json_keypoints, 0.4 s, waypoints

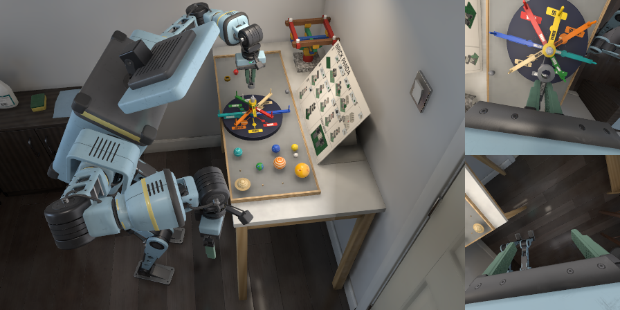R 445 -400 320, 0 0 -100, 0 -100 0, 110. L 414 387 167, 0 0 -100, -95 -31 0, 11. Base. Camera 606 -919 1299, -13 62 -77, 98 18 -3
{"right": {"points": [444.7, -400.2, 440.5, 444.7, -335.4, 320.4, 444.7, -465.4, 320.5]}, "left": {"points": [413.7, 387.6, 287.2, 399.4, 382.5, 167.1, 428.8, 392.1, 167.2]}, "base": [0.0, 0.0, 0.000]}

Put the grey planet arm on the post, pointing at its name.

{"right": {"points": [444.4, -400.3, 440.6, 444.6, -335.3, 320.6, 444.6, -465.3, 320.6]}, "left": {"points": [425.0, 354.2, 275.1, 412.5, 349.7, 155.0, 438.8, 357.5, 155.1]}, "base": [0.0, 0.2, 0.000]}
